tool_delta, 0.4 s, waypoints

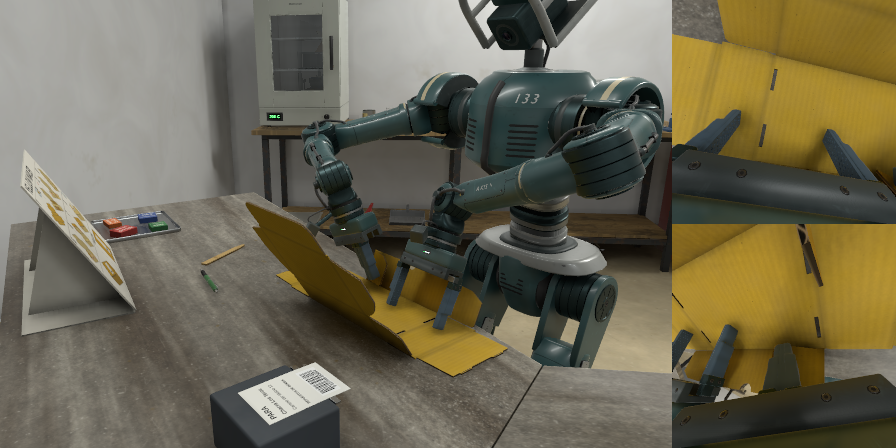R 68 430 1047, 36 91 -18, -51 36 78, 0. L 138 448 912, -35 90 -25, -59 0 81, 110. Base. Camera 466, 0 30 96, 100 1 0

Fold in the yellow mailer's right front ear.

R502503498500500500500 L494501509500498499500 B500500500
